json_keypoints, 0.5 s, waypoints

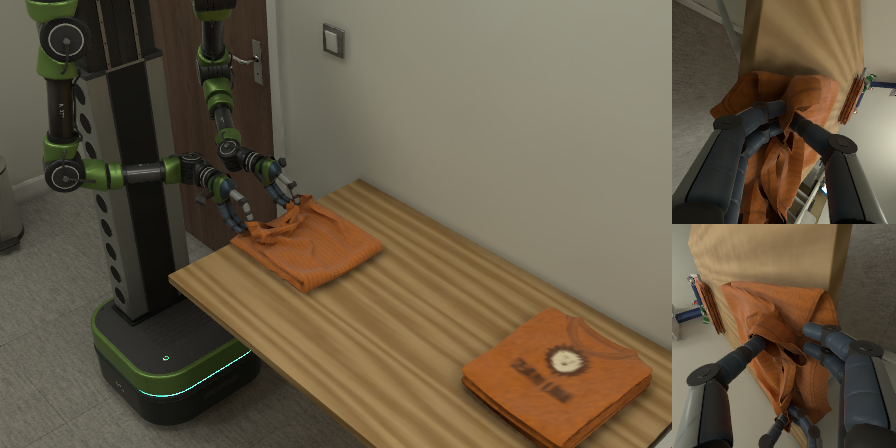R 399 41 831, 79 5 -61, -61 -4 -79, 40, tips 0 -29 145, 12 28 146, -12 28 147. L 403 212 822, 77 17 -62, 60 14 79, 0, tips 0 9 146, 12 -6 146, -12 -5 146. Base. Camera 1893 -1016 2109, -60 56 -58, 68 73 0
{"right": {"points": [304.1, 34.9, 905.2, 417.1, 42.3, 855.2, 380.0, 39.8, 807.6], "thumb": [0.0, -29.4, 145.5], "index": [11.5, 28.2, 146.4], "middle": [-11.5, 28.1, 146.6]}, "left": {"points": [311.4, 190.6, 896.5, 409.4, 213.0, 830.3, 397.4, 210.2, 814.5], "thumb": [0.0, 8.6, 145.5], "index": [11.5, -6.0, 146.0], "middle": [-11.5, -4.6, 146.2]}, "base": [0.0, 0.0, 0.000]}

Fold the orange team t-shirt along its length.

{"right": {"points": [282.1, 33.3, 914.7, 393.1, 40.7, 860.4, 353.7, 37.9, 813.8], "thumb": [0.0, -29.5, 145.4], "index": [11.5, 28.0, 146.5], "middle": [-11.5, 28.3, 146.6]}, "left": {"points": [311.3, 190.6, 896.5, 409.3, 212.9, 830.3, 397.3, 210.2, 814.6], "thumb": [0.0, -12.6, 134.2], "index": [11.5, 8.8, 139.2], "middle": [-11.5, 11.4, 138.2]}, "base": [-0.2, -0.1, 0.000]}
